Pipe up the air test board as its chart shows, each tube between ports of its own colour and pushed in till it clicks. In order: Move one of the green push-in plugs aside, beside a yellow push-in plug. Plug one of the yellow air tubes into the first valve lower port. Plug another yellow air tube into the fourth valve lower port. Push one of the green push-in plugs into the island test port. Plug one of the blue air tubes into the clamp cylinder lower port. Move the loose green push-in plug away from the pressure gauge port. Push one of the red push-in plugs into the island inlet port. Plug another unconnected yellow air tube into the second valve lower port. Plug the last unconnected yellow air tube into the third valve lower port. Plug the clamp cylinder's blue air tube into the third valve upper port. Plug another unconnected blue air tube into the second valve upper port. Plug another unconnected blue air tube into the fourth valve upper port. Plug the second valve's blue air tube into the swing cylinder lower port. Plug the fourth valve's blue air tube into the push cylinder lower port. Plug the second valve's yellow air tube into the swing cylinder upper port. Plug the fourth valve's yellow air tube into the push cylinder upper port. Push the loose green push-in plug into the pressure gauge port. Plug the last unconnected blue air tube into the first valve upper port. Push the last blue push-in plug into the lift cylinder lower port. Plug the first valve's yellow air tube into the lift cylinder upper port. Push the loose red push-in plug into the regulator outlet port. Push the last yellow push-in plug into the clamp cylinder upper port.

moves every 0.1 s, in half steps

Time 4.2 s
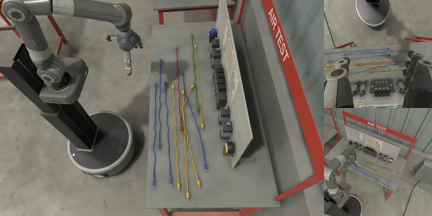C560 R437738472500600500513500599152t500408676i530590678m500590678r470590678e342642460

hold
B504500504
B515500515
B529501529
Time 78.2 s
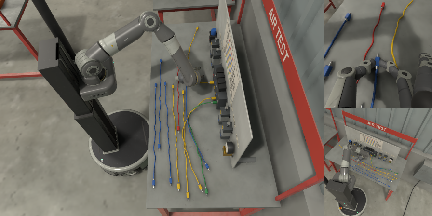C560 R506834510487576564598499522007t500482674i530617664m500512677r470626655e462711507

Ri500510492m500457472r500504496
Rr500499501
Rr500497503
Rr500497503
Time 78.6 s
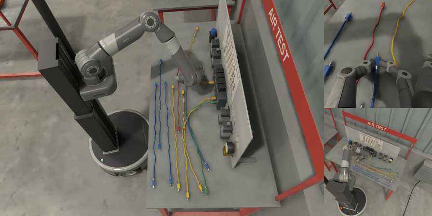C560 R506835510486575564598500522007t500482674i530625657m500512677r470628653e462711507

hold
hold
hold
R498486502500502500500
R498468508500504500500
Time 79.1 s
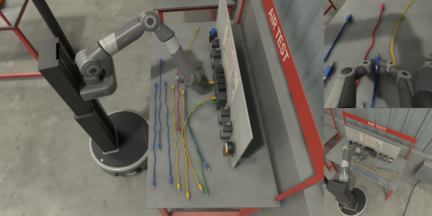C560 R506832510486575564598500521007t500482674i530625657m500512677r470627655e462710507

R498462524500512500500e474468526
R496470540500522500500e465472542
R497480556500530500500
R497488562500534500500
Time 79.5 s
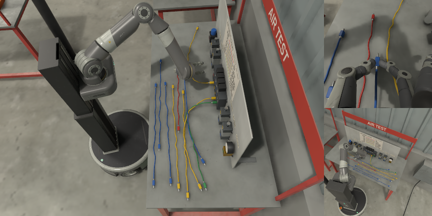C560 R506827520499575566600500502007t500482674i530625657m500512677r470627655e455703515

R497492562500536500500
R497494564500536500500
R497492566500536500500e439488563
R501490562498536500500
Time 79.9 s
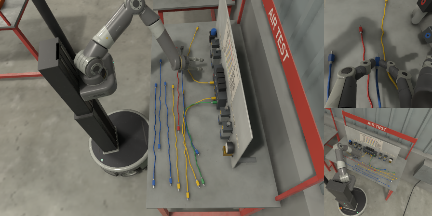C560 R506825535516576564597501474007t500482674i530625657m500512677r470627655e443699527

R519486550498536498500
R538480538500536498500
R542476527500536498500
R536474516500536498500
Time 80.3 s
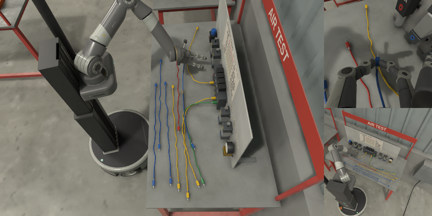C560 R514820542533576556586500449007t500482674i530625657m500512677r470627655e432697536

R530476514500536500500
R528478512500536500500
R526484512498536498500
R522490512498536498500e454504529
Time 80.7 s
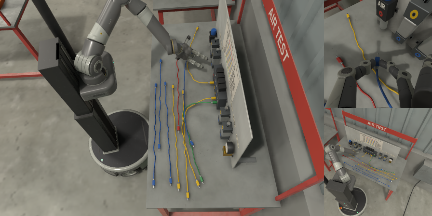C560 R520816544547576545568501427007t500482674i530625657m500512677r470627655e424695541

R520492512500536498500
R520494512500536498500
R520496512498536500500
R522498512498536500500
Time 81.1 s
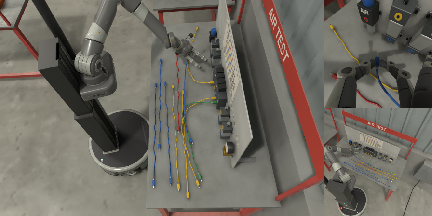C560 R525815547558576530546501411007t500482674i530625657m500512677r470627655e416695545

R528498512498536498500
R534500514498536500500
R540502514498536500500
R544504513498536498500
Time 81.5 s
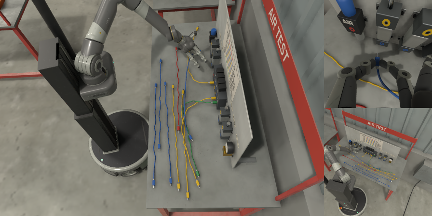C560 R533815549564576513520500402007t500482674i530625657m500512677r470627655e417695545

R546516511500532498500
R544530511500526500500
R534536504500518500500
R522532502500510500500
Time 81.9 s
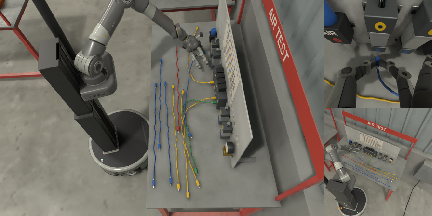C560 R541822550565576501502500400007t500482674i530625657m500512677r470627655e427698541

R508520502
hold
hold
hold
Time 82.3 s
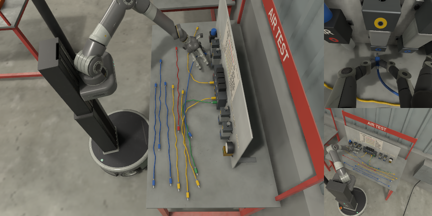C560 R542823550565576501501500400007t500482674i530625657m500512677r470627655e428700541

hold
hold
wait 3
R508500502500514500500
R514500504500524500500
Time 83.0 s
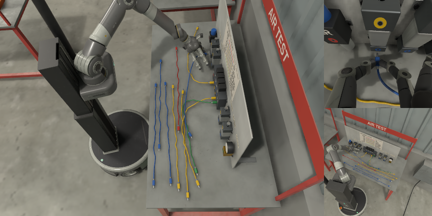C560 R542823550565576498497500400007t500482674i530625657m500512677r470627655e430700540

R516498504500516500500
R512498502
R510498500
R510500498
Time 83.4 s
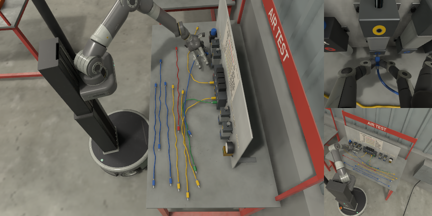C560 R545823551565576494490500400007t500482674i530625657m500512677r470627655e434700537

R508502498
R508502500
hold
hold
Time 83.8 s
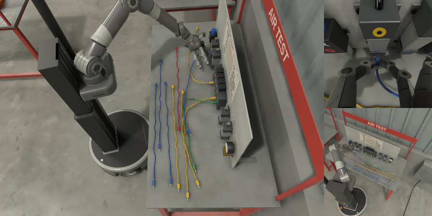C560 R546823551565576494490500400007t500482674i530625657m500512677r470627655e435701536

hold
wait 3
R514502498
R520504498
R522504498
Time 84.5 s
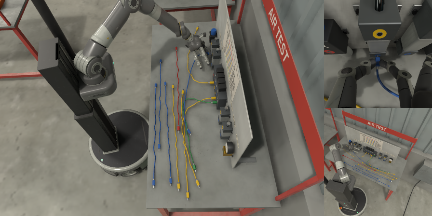C560 R547823551565576494490500400006t500483674i530625657m500513677r470627655e436701535

R526502498
R528502500
R530502500
R530502498
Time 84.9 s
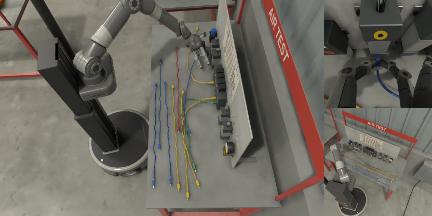C560 R547823551564576493490500400006t500484673i530625657m500514677r470627655e437701534

R530502498
R528502498
R526500498
R520502498
R516502498
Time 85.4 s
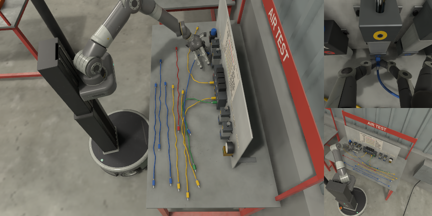C560 R547823551564576493490500400006t500484673i530625657m500514677r470627655e437701534

R512502498
R508502498
R508502498
hold
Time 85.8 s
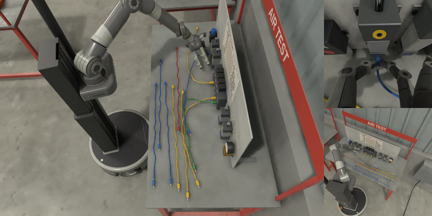C560 R547823551565576494490500400006t500484673i530625657m500513677r470627655e436701535

hold
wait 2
R504504498500498500500
R500504498500494500500
R502504500
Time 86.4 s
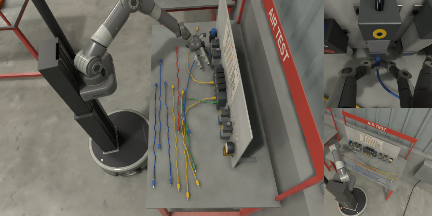C560 R547824551565576495492500400006t500483673i530625657m500513677r470627655e435701536

hold
R510504500
R516504500
R520504500
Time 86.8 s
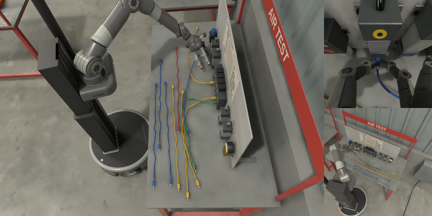C560 R547824551565576495493500400006t500484673i530625657m500513677r470627655e436701535

R524504500
R528504500
R524506500
R524502500
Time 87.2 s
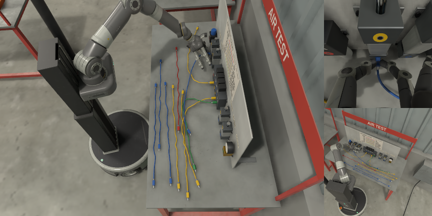C560 R548824551565576495493500400006t500484673i530625657m500514677r470627655e438701534

hold
R522502502
R518502502
R512502502
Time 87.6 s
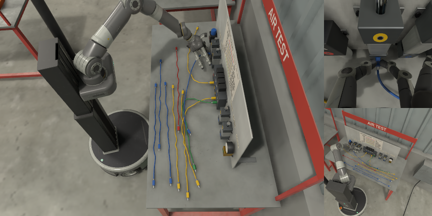C560 R548824551565576495493500400006t500484673i530625657m500514677r470627655e438701534

R506502500
R502502500
R498502500
hold
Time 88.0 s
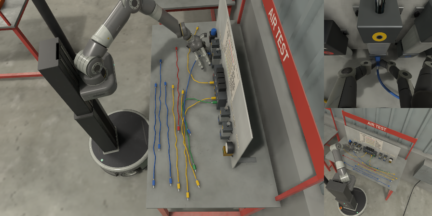C560 R548824550565576495493500400006t500484673i530625657m500513677r470627655e437701535

hold
R500502500500500500500t500520491m500465481
R502502502t500507497i500501500m500487495
Rt500499500m500501500
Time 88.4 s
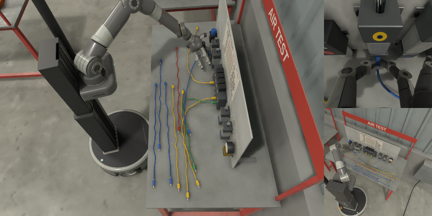C560 R548824551565576495493500400008t500483674i530625657m500515678r470627655e436701535

R504500500t500498500m500501500
R502498500t500497500m500501499
R500494500t500497500m500500499
R488482498500502500500e484484504
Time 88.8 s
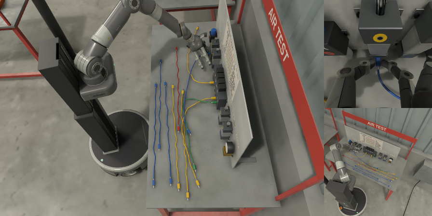C560 R548823550565576495493500400014t500480674i530625657m500518678r470627655e436701535

R476468494500506500500t500501500
R462458480500512500500t500501501m500503500
R452456459500516500500t500499501r500499501
R447464437500520500500t500497502
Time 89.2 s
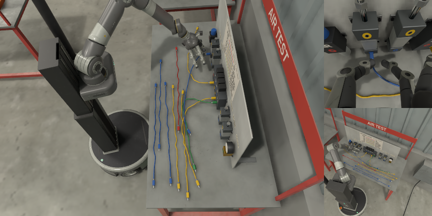C560 R539814544565576490483501401016t500480674i530625657m500520678r470626655e428692536

R447474421498522500500r500499502
R453484409498522500500m500501500
R461492404498522500500i500499500
R469496400498522502500t500499500
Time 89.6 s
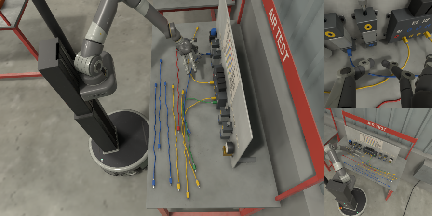C560 R529811524562576479467500405019t500478676i530624657m500521678r470624657e420686537

R477496398498522502500
R481498396500520500500t500499500
R483500396500518500500i500501500
R487498396498518500500
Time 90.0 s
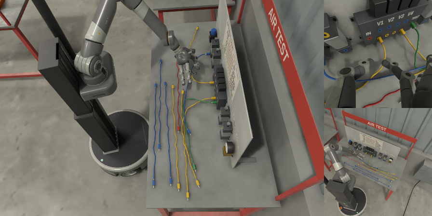C560 R524810500558576470454500411020t500477676i530626656m500521678r470624658e420685536

R491498396498516500500
R491500394498516500500
R493500396500518500500
R493500396500518500500
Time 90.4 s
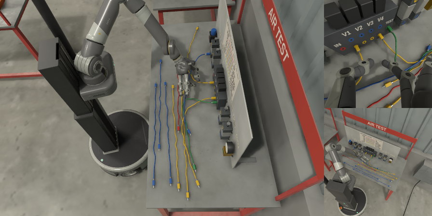C560 R523810477554576463443501418020t500477676i530625657m500521678r470624658e424686534

R493500394500516502500
R493500396500516500500
R491500396498516500500e540506472
R493498398498516500500e542502465
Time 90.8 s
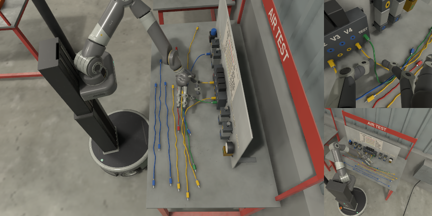C560 R521810453549576456433500426020t500477676i530625657m500521678r470624658e433688529

R493500396500516500500e544504463
R493500396500516500500e545506459
R493498396500516500500e545504455
R493498396500516500500
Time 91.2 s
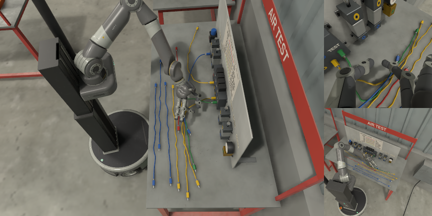C560 R519810430543576450424500435020t500477676i530625657m500521678r470624658e443689519

R493500396500516500500
R491502396500518500500
R491502398500518500500
R493502398500518500500
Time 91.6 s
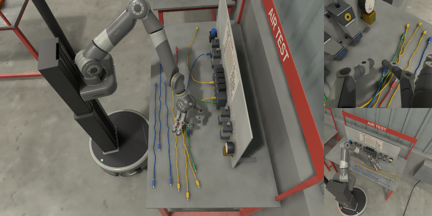C560 R517811406536576445416500446020t500477676i530625657m500521678r470624658e453689505

R493504396498518500500
R489510396498518500500
R489512398500520500500
R489518400500522500500
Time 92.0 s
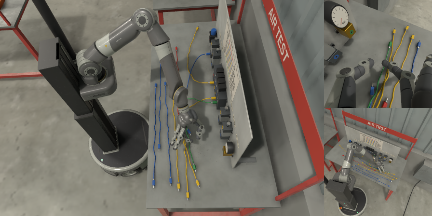C560 R515813383527575440409500459020t500477676i530625657m500521678r470624658e460690486

R487524402500524500500
R489532416500524500500
R491534432500520498500e519530436
R493534456500516498500e518536462
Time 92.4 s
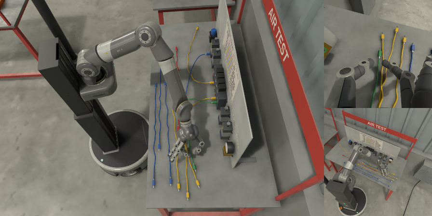C560 R512820365516575436403500475020t500477676i530625657m500521678r470624658e465694466

R496532478500512500500e514530478
R498518492
R500506498500502500500
hold
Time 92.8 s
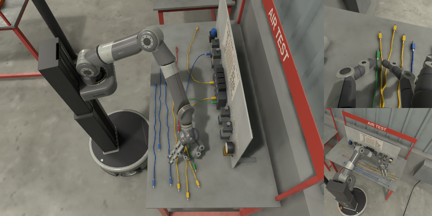C560 R511824363513576436402500480020t500477676i530625657m500521678r470624658e467698463

R500498500
hold
hold
R500508486
R500518472500502500500
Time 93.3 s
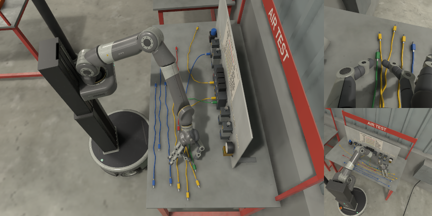C560 R511825361513576436402500480020t500477676i530625657m500521678r470624658e467699462

R500528466
R502532468500502500500
R502528476
R500520486500502498500
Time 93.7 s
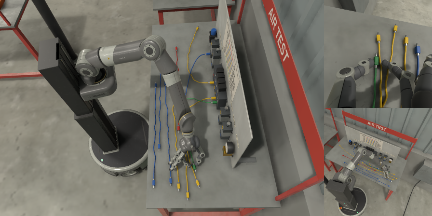C560 R512831355512576436402499481020t500477676i530625657m500521678r470624658e469705455

R496510492
R494504496
R494508500
R498512500
